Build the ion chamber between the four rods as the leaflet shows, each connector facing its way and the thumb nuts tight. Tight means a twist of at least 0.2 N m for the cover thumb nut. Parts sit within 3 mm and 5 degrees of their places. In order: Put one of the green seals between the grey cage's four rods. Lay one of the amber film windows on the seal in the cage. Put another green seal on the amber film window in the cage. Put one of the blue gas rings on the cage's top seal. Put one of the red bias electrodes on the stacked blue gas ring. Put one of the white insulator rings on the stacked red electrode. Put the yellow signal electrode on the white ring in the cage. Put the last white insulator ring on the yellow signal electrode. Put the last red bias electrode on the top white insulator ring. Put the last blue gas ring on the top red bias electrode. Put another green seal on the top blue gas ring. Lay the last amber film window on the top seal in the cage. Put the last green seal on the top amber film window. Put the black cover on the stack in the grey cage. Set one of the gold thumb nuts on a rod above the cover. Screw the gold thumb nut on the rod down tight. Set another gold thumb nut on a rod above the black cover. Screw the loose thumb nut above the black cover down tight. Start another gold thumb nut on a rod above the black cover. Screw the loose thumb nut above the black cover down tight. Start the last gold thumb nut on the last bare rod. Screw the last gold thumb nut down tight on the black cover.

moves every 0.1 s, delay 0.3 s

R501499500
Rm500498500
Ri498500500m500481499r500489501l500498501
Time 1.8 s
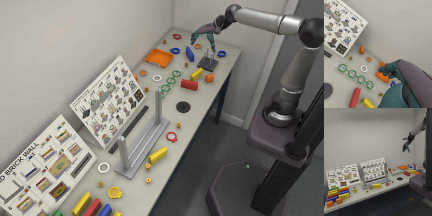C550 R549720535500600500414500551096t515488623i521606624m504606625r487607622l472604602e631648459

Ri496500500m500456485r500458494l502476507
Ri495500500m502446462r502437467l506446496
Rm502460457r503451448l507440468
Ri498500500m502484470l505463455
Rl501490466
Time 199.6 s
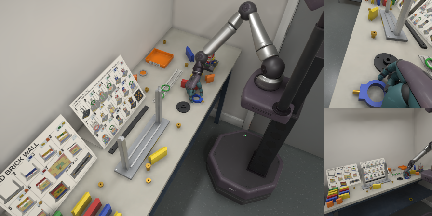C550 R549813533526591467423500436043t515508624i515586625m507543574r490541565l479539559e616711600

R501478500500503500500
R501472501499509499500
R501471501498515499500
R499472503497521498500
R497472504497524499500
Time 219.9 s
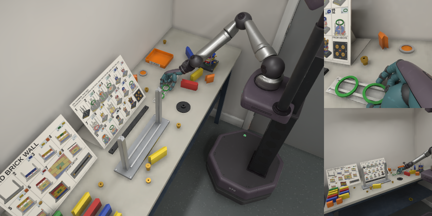C550 R504812555466573441412498548026t515518624i516573624m507543571r490540563l479539557e615730606

Rt500501500i500498500m500501498r500501498l500501498
Ri500499500m500501500r500502499l500501500
Rt500501500i499500500m500500502r500501501l500500501
R501497499t500499500m500500503r500500503l500499502
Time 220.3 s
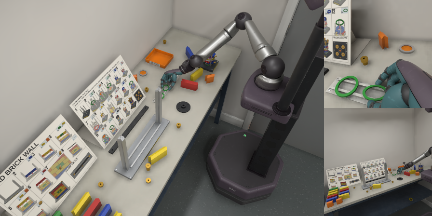C550 R504812555466573441412498548020t516522624i516569625m507543567r490540560l479540555e615730606

R501487499i500500501m500500503l500499502
R502475502m500500503r500500503l501500502
R507465514499502499500i500499500l501500502
R514462528499503498500i500499499m500500502
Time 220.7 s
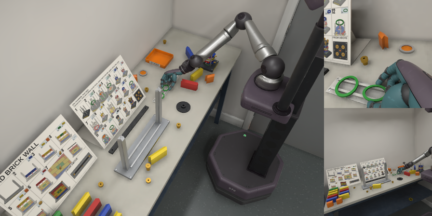C550 R504812555466573441412498548022t515521624i515571625m507544568r490541561l478540555e615730606

R521465545498504497500r500500501
R526470556498504497500m499500502l500500501
R529474562498504497500
R531477565498504497500
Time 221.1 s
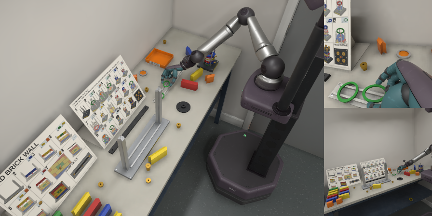C550 R506803558465573441413499550024t515519624i515572626m507544571r490541564l479540558e617719604

R532478566498504497500r500499501
R533479565498505496500e523468484
R537478561498505496500e523470484
R544477556498505497500e526471483
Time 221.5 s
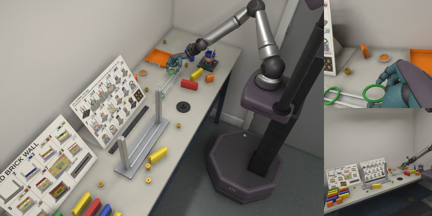C550 R514794576465573441416502553024t515519624i515572625m506544573r490541564l479540558e628706601

R553477545498504497500e534472483
R562478535497504497500
R567478525497504497500
R570479520497505497500
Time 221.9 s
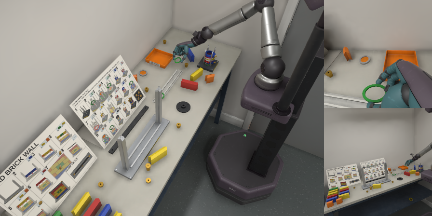C550 R525788595465573442419507558024t515519624i515572625m506544573r490540565l479540558e636697596

R571479516498504497500t500501500
R571480515498504497500
R568482514498504497500
R563486513497504497500
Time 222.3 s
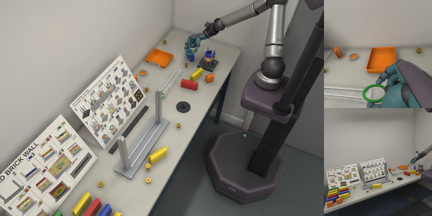C550 R545781605464572441422511561024t515519624i515572625m506544573r490540565l479540558e649688589

R551495510498503497500
R537504507498502498500
R522507504
R511505502
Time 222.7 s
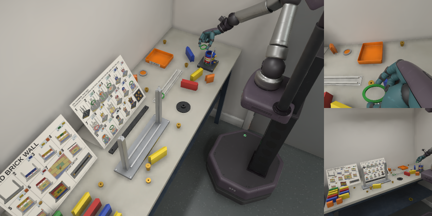C550 R566776610463572442425514565025t515519624i515572625m506544573r490540565l479540558e660681580

hold
hold
hold
hold
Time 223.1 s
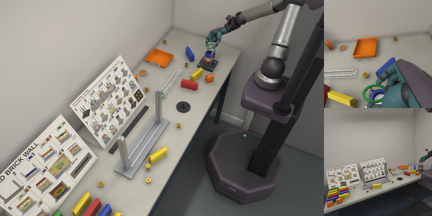C550 R576777611463572441427517566025t515519624i515572625m506544573r490540565l479540558e664681577

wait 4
R500502499501500500500
R501504500502500501500
R501506500
R501508500
R501510499
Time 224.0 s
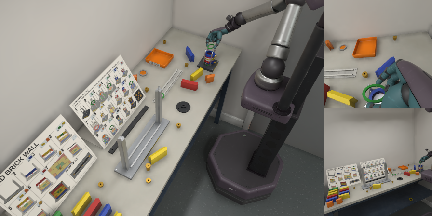C550 R576777611463572441427517566025t515519624i515572625m506544573r490540565l479540558e664681578

R500512499
R501512498
R501511498
R501510499
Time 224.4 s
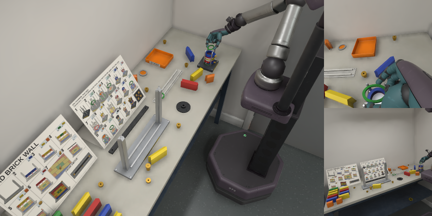C550 R576780612463572442427515566025t515519624i515572625m506544573r490540565l479540558e666682579

R501508499
R501506499
R500504499
hold
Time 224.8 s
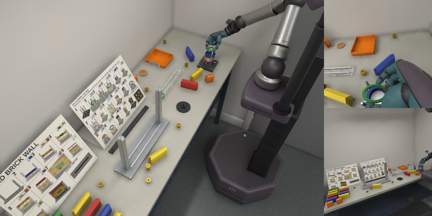C550 R576783611463572442427515566025t515519624i515572625m506544573r490540565l479540558e666685581

R499501500
R499501501
hold
R500501500
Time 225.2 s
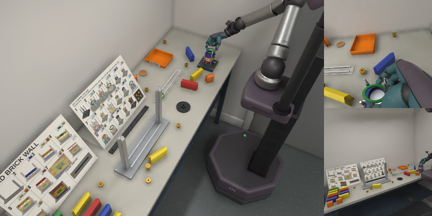C550 R576785611463572442427515566025t515519624i515572625m506544573r490540565l479540558e667686582

R500501499
R501502498502500502500
R502502497504500505500
R503503497507500508500
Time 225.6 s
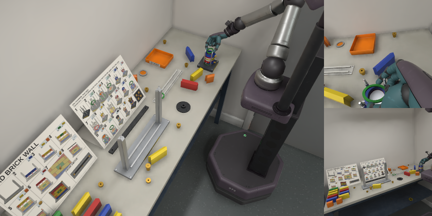C550 R576785612463572442427515566025t515519624i515572625m506544573r490540565l479540558e666686583

R503503497508500510500
R502503498508500509500
R502502499506500507500
R501501499504500505500
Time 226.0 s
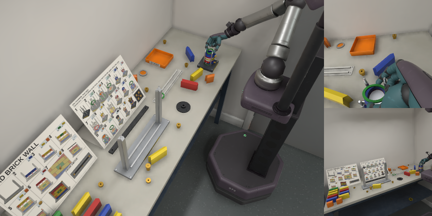C550 R576786612460573444426510567025t515519624i515572625m506544573r490540565l479540558e670689583

R501500499
hold
hold
hold
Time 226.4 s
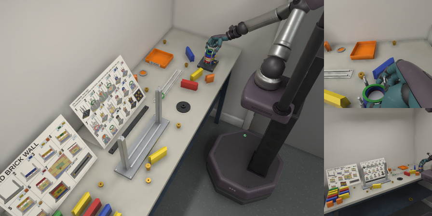C550 R576787612454573450426499567025t515519624i515573625m506544573r490540565l479540558e678695584

Rt500501500i500498500
Ri500499500
Rt500499500i500501500
Rt500497500i500503500
Rt500494500i500505500
Rt500490500i500512500
Rt500493500i500509500m500500501r500500501l500500501
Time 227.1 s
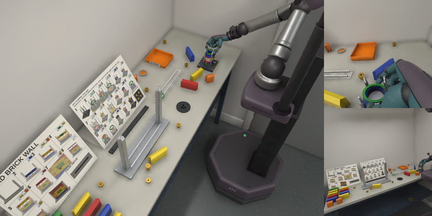C550 R576787612453573450426498567026t515518624i515574625m506544573r490540565l479540558e679696584

Ri500505500
hold
hold
R500497499
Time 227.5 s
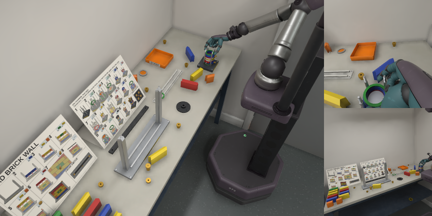C550 R576787612453573450426498567040t515510624i515585626m506544573r490540565l479539559e680696584

R500488499
R499476499t500506500i500496500
R497466500500501500500
R491461504500502500500i500496500
R475468513500505500500t500501500i500499500
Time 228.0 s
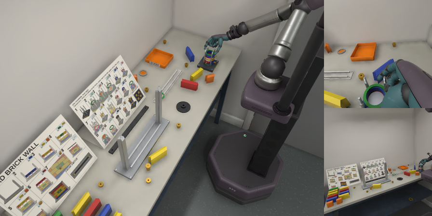C550 R576786612453573450426498567041t515509624i515585626m506544574r490540566l479540559e679695584

R459479523500508500500t500505500i500494500m500500499r500500499l500500499
R446491531499511500500t500501500i500497500m501500500r500501500l500499500
R440499535499512500500t501506499i501493499m500500499r500500499l500500499
R438503535500512500500t500498500i500501500m500500501r500500501l500500501
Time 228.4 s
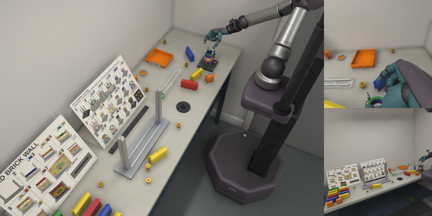C550 R572775614452573452428498569033t515514624i515581626m506544574r490540566l479540559e676688579

R437505535500513500500
R436507534500513501500
R436508532500513501500t500498500
R434509526500513500500
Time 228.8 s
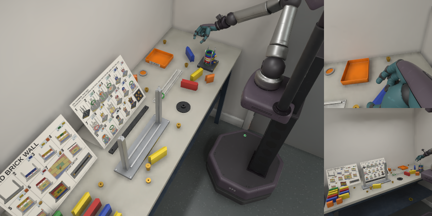C550 R554775625447573457436499577028t515517624i515577625m506544574r490540566l478539559e663689586

R432509519500513500500
R430509508500513500500
R430510498501513501500
R431510485501513501500
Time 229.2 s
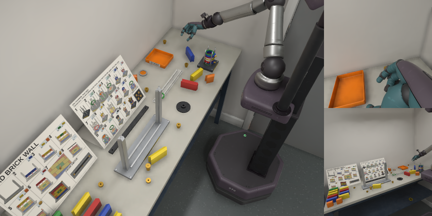C550 R534777636441572464447500585032t515514624i515579626m506544574r490540566l478539560e647693593

R434511474501513500500
R438510463500513500500
R444510454500513500500e446503481
R449509447500513500500
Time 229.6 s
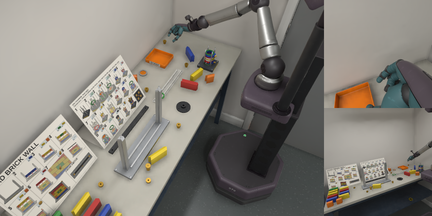C550 R512780636436572471458499591032t515514624i515579626m506544574r490540566l478539560e627696595

R454509442500513500500
R457510440500513500500
R459512439500513501500e454513478
R460516439500512501500e452519478
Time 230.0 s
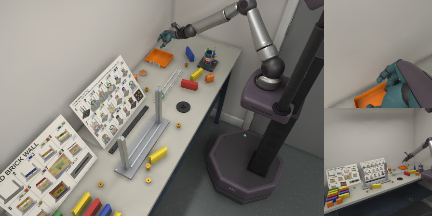C550 R494783623433572480471500596032t515514624i515579626m506544574r490540566l478539560e610697590

R461520441500512501500e452524478
R465525446500511500500
R470530454500511500500
R479532467500509500500
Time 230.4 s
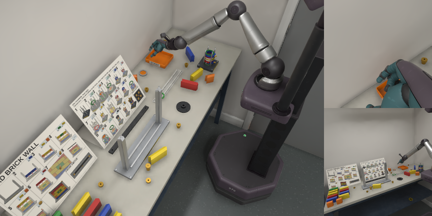C550 R480787605430571489484500599032t515514624i515579626m506544574r490540566l478539560e596700583

R487530479500507501500
R494521489
hold
R500504498500501500500
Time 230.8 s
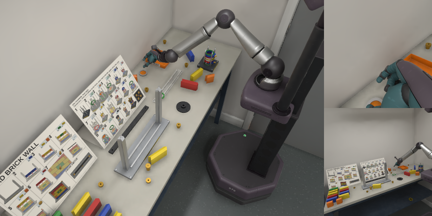C550 R471797592430571497495500600032t515514624i515579626m506544574r490540566l478539560e582708576

hold
hold
hold
hold
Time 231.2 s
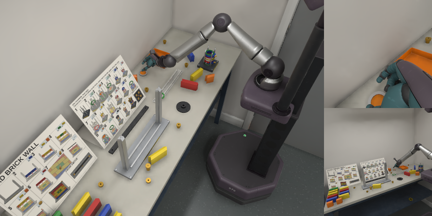C550 R469801590429571499498500600032t515514624i515579626m506544574r490540566l478539560e578713574

hold
R502498501
hold
hold
R502499501
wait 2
R502507500
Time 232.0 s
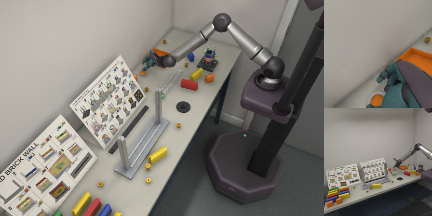C550 R470801590429571499498500600032t515514624i515579626m506544574r490540566l478539560e578713574

R502516500
R502523500
R502526500
R501524500
R501520500
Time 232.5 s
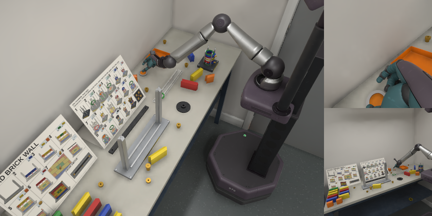C550 R470803590430571499498500600032t515514624i515579626m506544574r490540566l478539560e577714575

R501513500
hold
hold
Rt500505500i500495500
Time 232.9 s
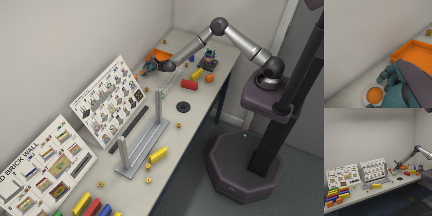C550 R470811591429571499498500600032t515514624i515579626m506544574r490540566l478539560e575719575

hold
Rt500505500i500499500
Rt500509499i501491499m500500499r500500499l501500499
Rt500510499i501489498m500500497r500500497l501500498
Rt500510499i501489498l501500497
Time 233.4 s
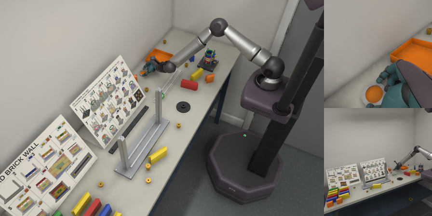C550 R470812591429571499498500600029t515516624i515577626m506544574r490540566l478539560e575720575

Rt500510498i501488498m500500497r500500497
Rt500512498i501488498m500500497l500500498
Rt500513497i501486497r500501498
Rt500514497i501485497m500500498r500501498l500501498
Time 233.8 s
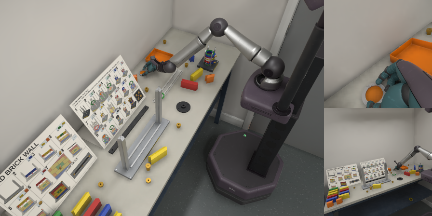C550 R470812591429571499498500600023t516520624i516573625m506544572r490540564l479539557e575720575

Rt500515497
R501498500t500516496i501483496m500500498r499501498
R501488500t501518496i502482495l500500499
R503475500500501500500
R512460502499504501500t501520495i502480495m500501498r500501498l500500498
R524450504498507501500t500514497i501486497m500501497r500501497l500501498e523461504
R539449507497509500500
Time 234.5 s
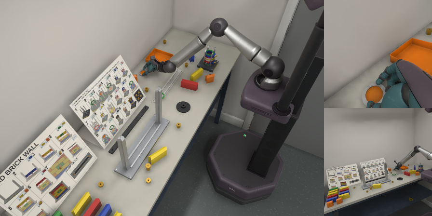C550 R470811591430571499498500600023t516520624i515573625m506544567r490541560l479540554e575719575

R551451509497510500500t501515497i502485497m500500498r500501498l500501498
R560457511497511500500t501519496i502482496
R565461512497511500500t502522494i503478494
R568465513497512500500t502525493i503475492
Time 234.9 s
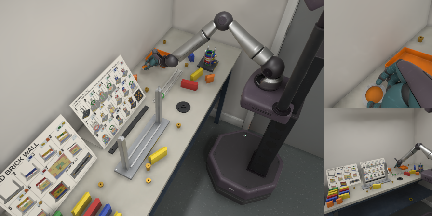C550 R475798592429570502504501600024t515520624i515573625m506545564r490542557l478541552e581709575

R570468513496512500500t502528492i503472491
R572472513496512500500t502529491i503471490
R573475513497512501500t503530491
R574478514497512501500t503531490i505470490e550464487
